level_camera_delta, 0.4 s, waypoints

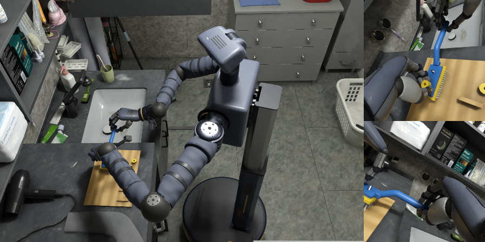R -348 1228 991, -65 75 -15, -76 -65 6, 10, tips 16 33 124, 21 58 125, 3 58 125, -12 57 122, -27 56 110. L -369 1239 826, 0 100 1, 64 1 -77, 10, tips 19 -35 124, 23 -59 126, 6 -61 125, -10 -43 56, -22 -41 51. Base. Camera 2323, -3 77 64, 100 3 0

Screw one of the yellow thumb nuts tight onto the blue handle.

R500500500500500500490t498519493i499491497m501493497r500497499l500500500 L501500500499510500490t491470486i497518492m500516492r500500500l500500500
